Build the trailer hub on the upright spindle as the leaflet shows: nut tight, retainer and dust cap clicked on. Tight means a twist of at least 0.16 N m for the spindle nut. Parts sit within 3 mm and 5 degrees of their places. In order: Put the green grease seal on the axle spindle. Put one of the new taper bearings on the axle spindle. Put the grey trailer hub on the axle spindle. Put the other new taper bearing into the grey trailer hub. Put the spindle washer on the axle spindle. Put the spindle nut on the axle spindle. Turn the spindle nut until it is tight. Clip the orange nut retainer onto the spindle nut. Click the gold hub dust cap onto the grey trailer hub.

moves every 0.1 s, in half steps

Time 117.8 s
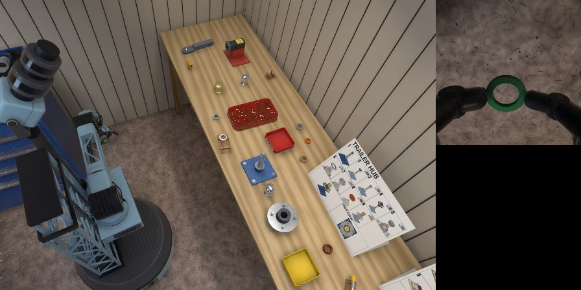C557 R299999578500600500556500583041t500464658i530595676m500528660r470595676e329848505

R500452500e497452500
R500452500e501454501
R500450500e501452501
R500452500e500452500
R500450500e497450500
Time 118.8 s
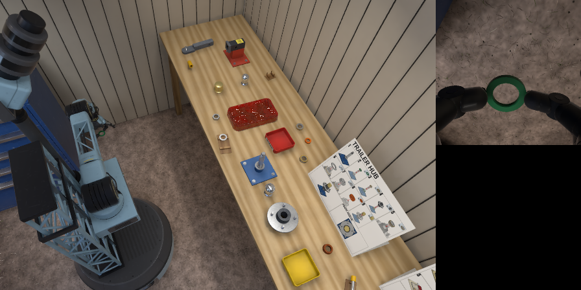C557 R299974578500600500556500583041t500464658i530595676m500528660r470595676e329823505

R500456500e497456500
R500462500e501462501
R500468500e501468501
R500476500e501476501
R500484500e500484500
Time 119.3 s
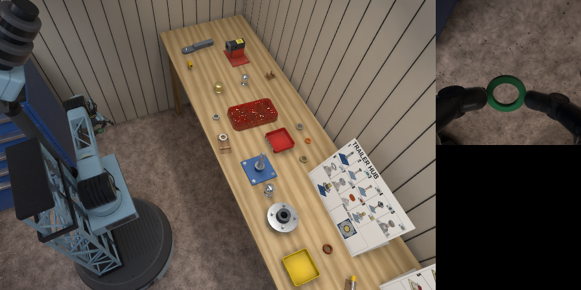C557 R299966578500600500556500583041t500464658i530595676m500528660r470595676e329814505

hold
hold
hold
hold
Re499498501
R501494499e499494501
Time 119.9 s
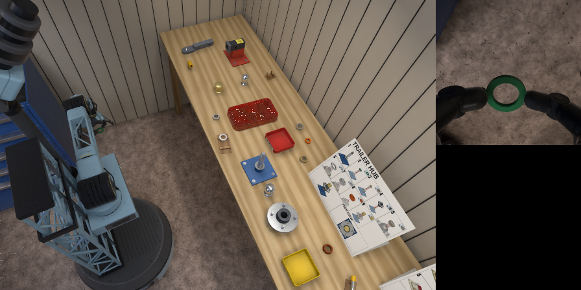C557 R299965578500600500556500583041t500464658i530595676m500528660r470595676e329813505

R500488497e501488501
R500482500e500482500
R500476500e497476500
R500470500e500470500
R500462500e500464500
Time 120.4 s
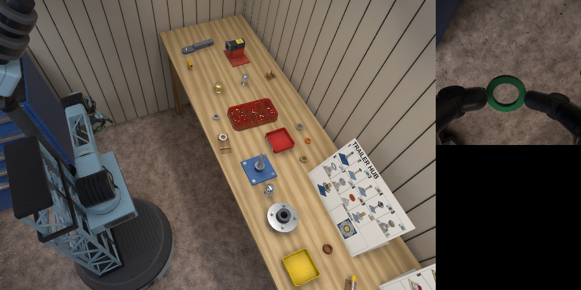C557 R299959578500600500556500583041t500464658i530595676m500528660r470595676e328808505

R500458500e500458500
R500450500e501450501
R500448500e500448500
R500448500e500450500
R499452499e500452500
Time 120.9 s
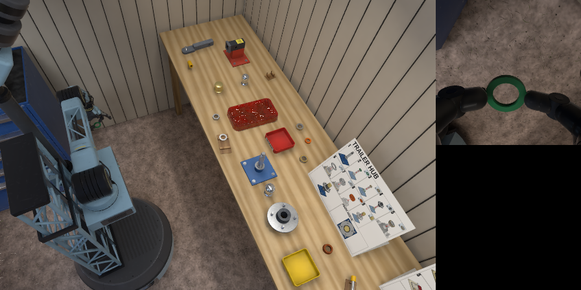C557 R299947578500600500556500583041t500464658i530595676m500528660r470595676e328795505

R500452500e500454500
R500458500e500458500
R500456500e500456500
R501454499e500454500
R500452500e500452500
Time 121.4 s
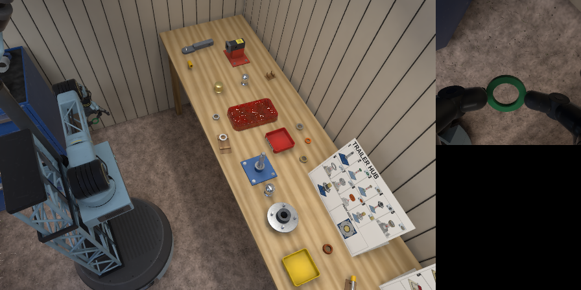C557 R299935578500600500556500583041t500464658i530595676m500528660r470595676e329783505

R500454500e500454500
R500452500e497452500
R500450500e500452500
R500454500e501456501
R501454499e501454501
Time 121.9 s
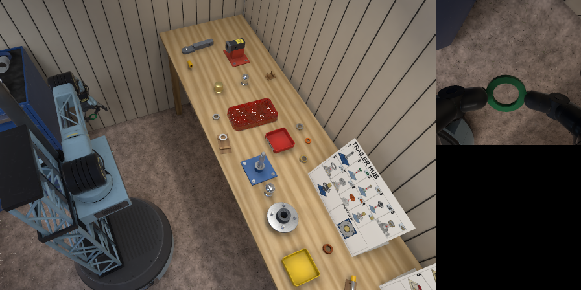C557 R299923578500600500556500583041t500464658i530595676m500528660r470595676e329771505

R501452499e500452500
R500452500e500454500
R500460500e500462500
R500470500e500470500
R500464500e500464500
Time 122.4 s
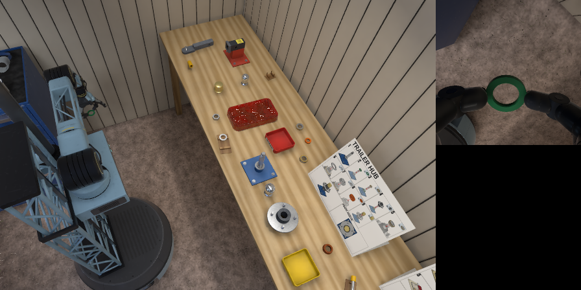C557 R299912578500600500556500583041t500464658i530595676m500528660r470595676e329761505

R500454500e500456500
R500452500e500452500
R501454499e500454500
R500452500e497452500
R500450500e500452500
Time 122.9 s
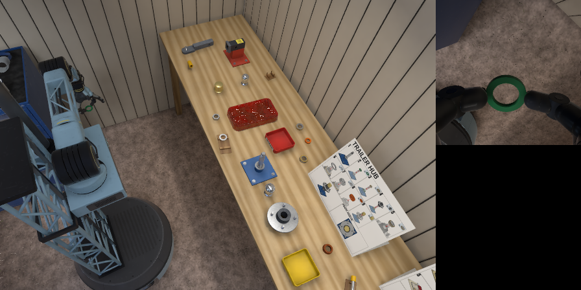C557 R299900578500600500556500583041t500464658i530595676m500528660r470595676e328749505

R500456500e500458500
R501462499e500462500
R500466497e501466501
R500460500e500462500
R500460500e500462500
